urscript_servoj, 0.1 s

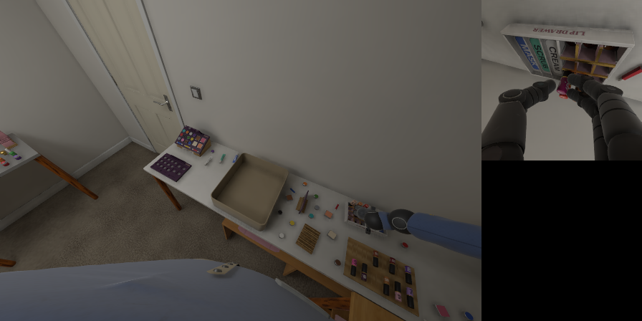R joints 73 63 -122 107 -18 -58 28, 703 -534 83, 58 -35 -74, 23 94 -26, 20, tips 0 -22 177, 15 19 178, -15 21 178. Torso joints 936. Base. Camera 130 16 968, 61 22 -76, 33 -95 -1
servoj([1.2663, 1.1010, -2.1347, 1.8589, -0.3090, -1.0075, 0.4839])
rq_move(222)
set_thumb([0.000, -0.022, 0.177])
set_index([0.015, 0.019, 0.178])
set_middle([-0.015, 0.021, 0.178])
set_torso([0.936])
set_base([0.000, 0.000, 0.0000])

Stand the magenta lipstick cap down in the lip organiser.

servoj([1.2781, 1.1195, -2.1123, 1.8852, -0.3530, -1.0127, 0.4973])
rq_move(221)
set_index([0.015, 0.020, 0.178])
set_base([0.000, 0.000, -0.0001])
